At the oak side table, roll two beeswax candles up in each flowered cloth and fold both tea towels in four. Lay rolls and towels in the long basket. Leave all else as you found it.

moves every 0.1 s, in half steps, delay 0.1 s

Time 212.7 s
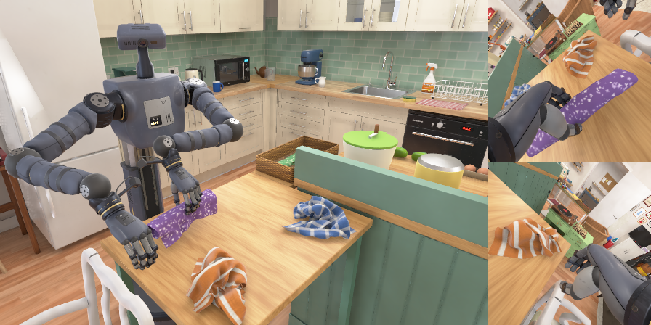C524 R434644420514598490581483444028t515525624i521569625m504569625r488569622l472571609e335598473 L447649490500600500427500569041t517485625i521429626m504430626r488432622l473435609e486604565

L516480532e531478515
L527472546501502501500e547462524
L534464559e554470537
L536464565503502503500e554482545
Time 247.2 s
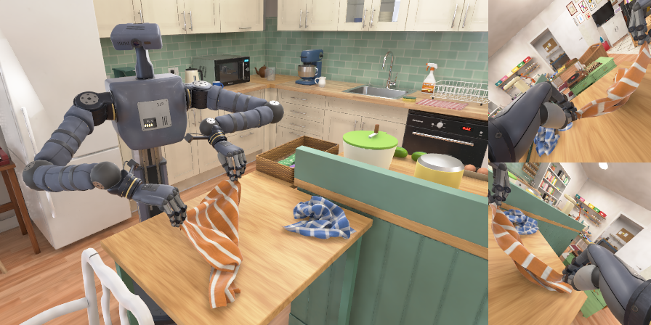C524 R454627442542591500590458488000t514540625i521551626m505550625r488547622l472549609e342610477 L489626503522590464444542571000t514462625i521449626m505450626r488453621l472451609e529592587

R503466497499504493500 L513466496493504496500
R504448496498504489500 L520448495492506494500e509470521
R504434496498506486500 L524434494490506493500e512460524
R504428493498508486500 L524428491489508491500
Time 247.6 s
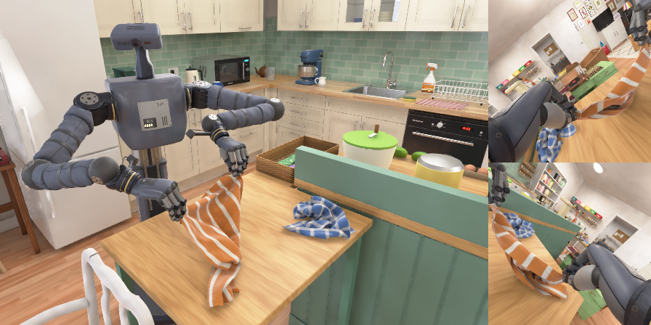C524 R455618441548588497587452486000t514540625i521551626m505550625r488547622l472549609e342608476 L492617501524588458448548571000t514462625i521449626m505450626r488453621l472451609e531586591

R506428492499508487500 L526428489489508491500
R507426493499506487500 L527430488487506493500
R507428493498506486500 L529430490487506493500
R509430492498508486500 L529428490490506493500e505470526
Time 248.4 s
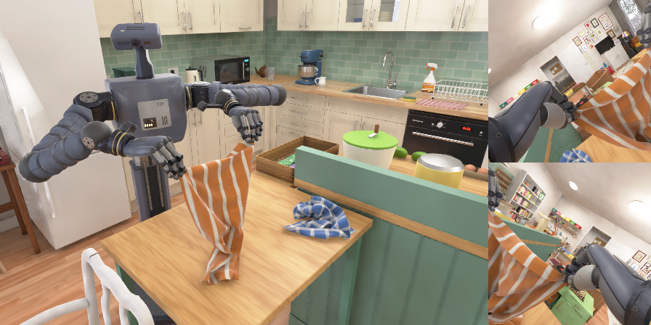C524 R459586437563577487574436479000t514539625i521551626m505550625r488547622l472549609e346599473 L504586495528577442460564566000t514462625i521449626m505450626r488453621l472451609e533574601

R513430490498508489500 L529430484492504494500
R516430491497508491500 L529430484492504494500
R516430491497508491500 L529432484490504495500
R516430491496508490500 L529432484490504495500
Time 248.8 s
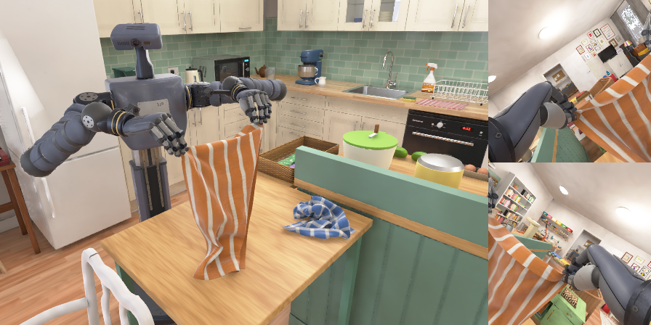C524 R462570434567572482568431476000t515539625i521551626m505550625r488547622l472549609e351593471 L510570491529572437465570563000t514462625i521449626m505450626r488453621l472451609e533571603

R516430491496508490500 L529432484493504496500
R516430491497508491500 L526430484493502496500e497472497
R514432489496506493500 L526430484493502496500
R514430489496504493500 L526430484493504496500
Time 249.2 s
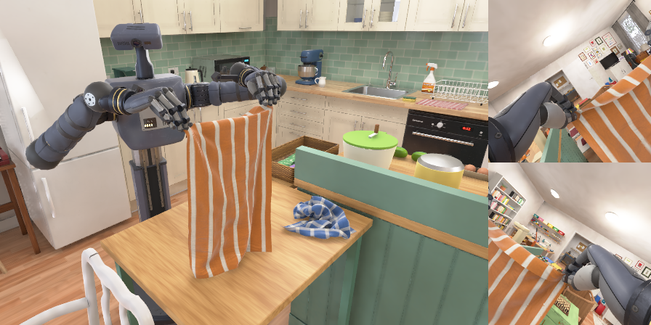C524 R466554432571567476562426474000t515539625i521551626m505550625r488547622l472549609e357586470 L517554487530567432469574560000t514462625i521449626m505450626r488453621l472451609e532565602

R517430489499504493500 L526432484492504497500
R517436489497504494500 L524436485492504497500
R514444492497504494500 L522444488494502497500
R510456493497502494500 L516454491494502497500
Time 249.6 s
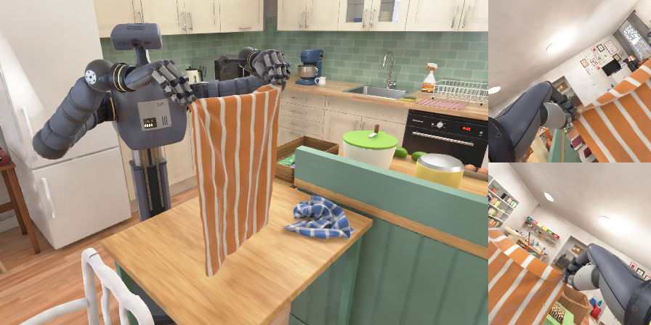C524 R469541429573564474558423474000t515539625i521551626m505550625r488547622l472549609e363580470 L522541483529563428472577557000t514462625i521449626m505450626r488453621l472451609e531563600

R506468495 L510466493
R503484497 L504484496
L500496500
hold
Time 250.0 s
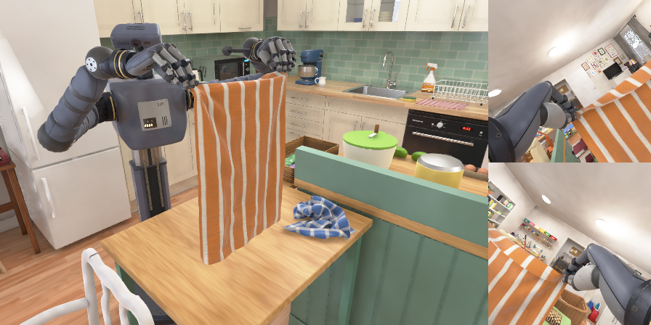C524 R471534428574561472556421475000t515539625i521551626m505550625r488547622l472549609e367576470 L524534482529562427473579556000t514462625i521449626m505450626r488453621l472451609e531561598

hold
hold
hold
hold
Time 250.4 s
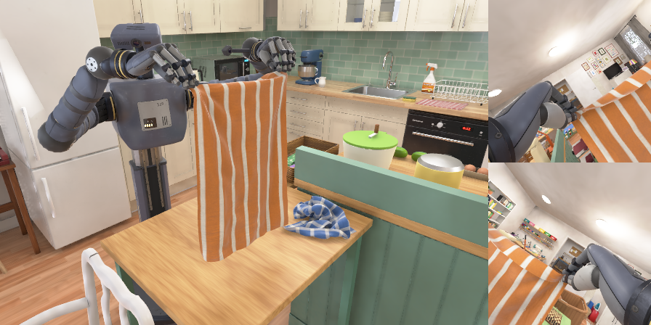C524 R471534428574561472556421475000t515539625i521551626m505550625r488547622l472549609e367576470 L524534482529561427473579555000t514462625i521449626m505450626r488453621l472451609e531561598

hold
hold
hold
hold
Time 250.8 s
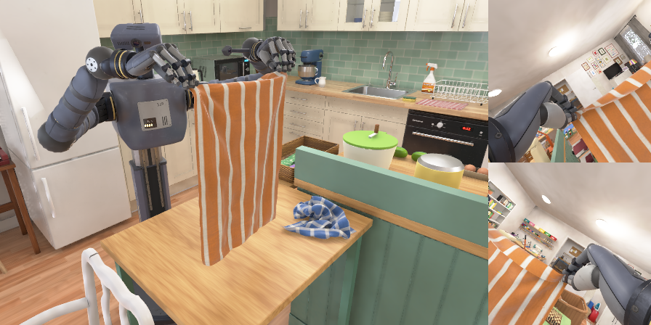C524 R471534428574561472556421475000t515539625i521551626m505550625r488547622l472549609e367576470 L524534482529561427473579555000t514462625i521449626m505450626r488453621l472451609e531561598

hold
hold
hold
hold
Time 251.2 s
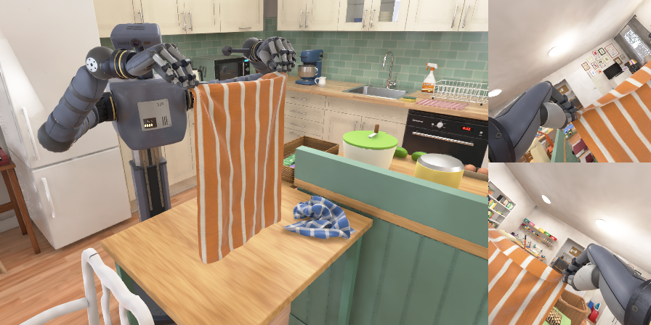C524 R471534428574561472556421475000t515539625i521551626m505550625r488547622l472549609e367576470 L524534482529561427473579555000t514462625i521449626m505450626r488453621l472451609e531561598

hold
hold
hold
hold
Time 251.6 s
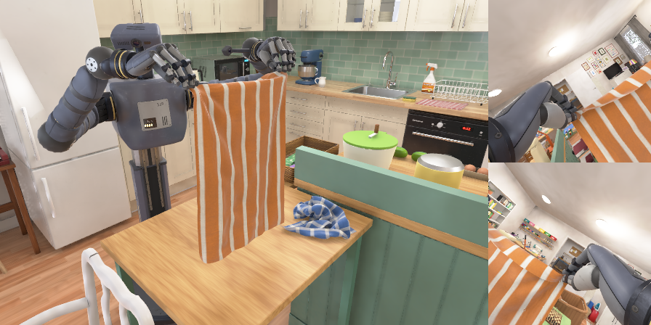C524 R471534428574561472556421475000t515539625i521551626m505550625r488547622l472549609e367576470 L524534482529561427473579555000t514462625i521449626m505450626r488453621l472451609e531561598

hold
hold
hold
hold
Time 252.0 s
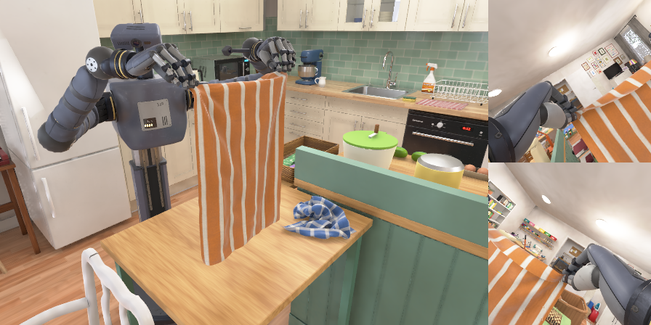C524 R471534428574561472556421475000t515539625i521551626m505550625r488547622l472549609e367576470 L524534482529561427473579555000t514462625i521449626m505450626r488453621l472451609e531561598

hold
hold
hold
hold
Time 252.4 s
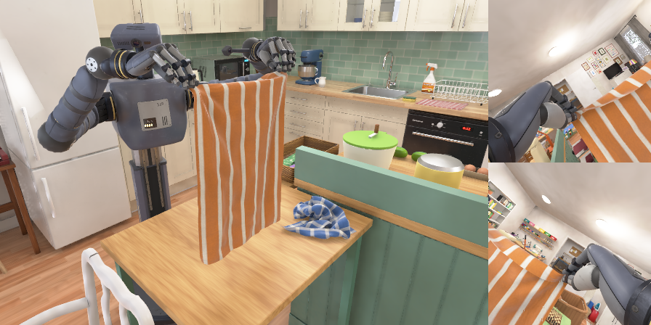C524 R471534428574561472556421475000t515539625i521551626m505550625r488547622l472549609e367576470 L524534482529561427473579555000t514462625i521449626m505450626r488453621l472451609e531561598

hold
hold
hold
hold
